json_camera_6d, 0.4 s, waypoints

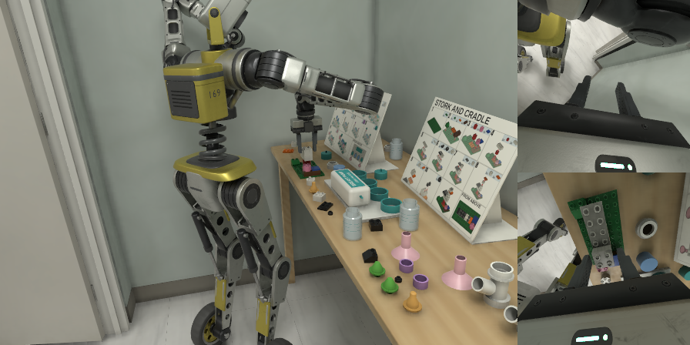R 186 -91 1468, 8 93 36, 99 -13 10, 46. L -198 -333 1474, -54 82 19, -66 -55 51, 46. Base. Camera 552, -9 -93 -36
{"right": {"position": [0.186, -0.091, 1.468], "rotation": [-0.137, -0.350, 0.927, 0.987, -0.128, 0.098], "gripper": 0.046}, "left": {"position": [-0.198, -0.333, 1.474], "rotation": [-0.521, -0.145, -0.841, -0.663, -0.552, 0.506], "gripper": 0.046}, "base": [0.000, 0.000, 0.000]}

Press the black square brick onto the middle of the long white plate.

{"right": {"position": [0.182, -0.128, 1.454], "rotation": [-0.413, -0.292, 0.863, 0.907, -0.222, 0.359], "gripper": 0.052}, "left": {"position": [-0.198, -0.333, 1.474], "rotation": [-0.521, -0.145, -0.841, -0.663, -0.552, 0.506], "gripper": 0.046}, "base": [0.000, 0.000, 0.000]}
